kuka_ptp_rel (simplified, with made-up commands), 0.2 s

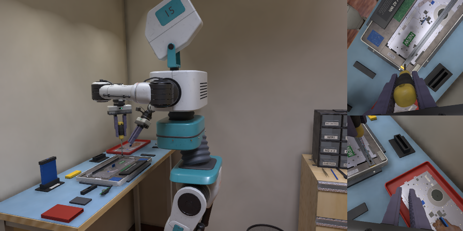R joints 22 77 -40 114 -93 44 -24, 458 -275 72, 40 47 -78, 76 -65 0, 16. L joints 91 -10 -90 67 -89 90 -149, 436 -121 152, 0 0 -100, 72 70 0, 33. Torso joints 378. Base. Camera -278 1112 449, 30 -94 -14, -95 -30 -2

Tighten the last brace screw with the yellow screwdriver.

L: PTP_REL {A1 -0.02, A2 0.01, A3 0.02, A4 -0.06, A5 0.00, A6 0.01, A7 -7.77}
L: GRIP(22.9)
